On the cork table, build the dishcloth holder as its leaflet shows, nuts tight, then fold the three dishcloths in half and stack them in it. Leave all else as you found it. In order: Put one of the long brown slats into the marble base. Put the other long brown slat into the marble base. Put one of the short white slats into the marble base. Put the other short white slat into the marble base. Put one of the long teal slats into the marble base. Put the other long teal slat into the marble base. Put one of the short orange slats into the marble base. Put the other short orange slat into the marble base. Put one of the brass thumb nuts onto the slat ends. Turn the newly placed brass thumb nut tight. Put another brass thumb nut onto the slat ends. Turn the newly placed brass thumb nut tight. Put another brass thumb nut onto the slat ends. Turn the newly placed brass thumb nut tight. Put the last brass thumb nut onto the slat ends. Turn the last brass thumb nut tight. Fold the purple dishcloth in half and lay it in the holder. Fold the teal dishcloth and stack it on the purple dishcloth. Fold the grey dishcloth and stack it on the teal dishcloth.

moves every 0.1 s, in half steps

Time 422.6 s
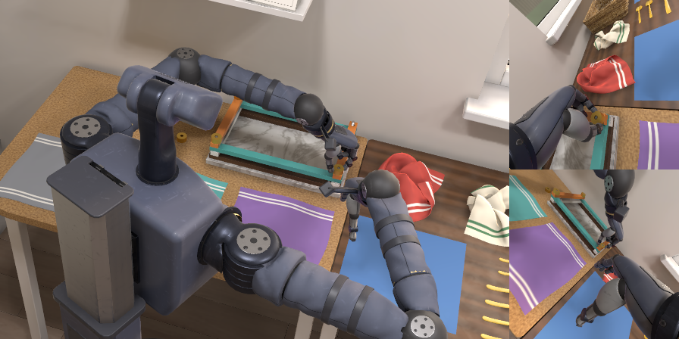C543 R577801535500600500497500600096t515488623i521606624m504606625r487607622l472604602e591767433 L578817591500600500405500469011t513471625i515435625m507456571r490459564l479459557e480764614

Lt498483496
Li504517495
L500502500t497482495
Li502517494
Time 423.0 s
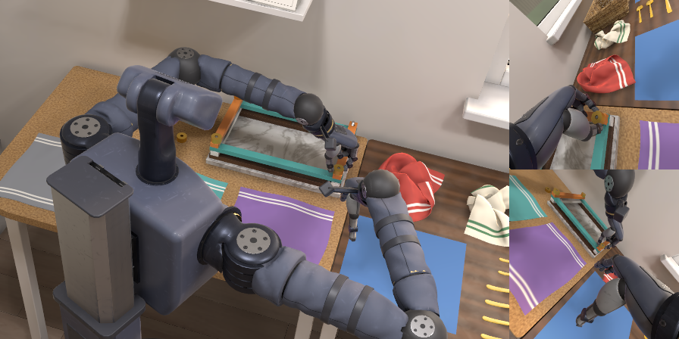C543 R577801535500600500497500600096t515488623i521606624m504606625r487607622l472604602e591767433 L578817591500600500405500468010t512471625i519436626m507456571r490459564l479459557e480764614

Lt497482495
Lt494499500i503501500
Lt493502500i504498500
Lt493503500i505497500
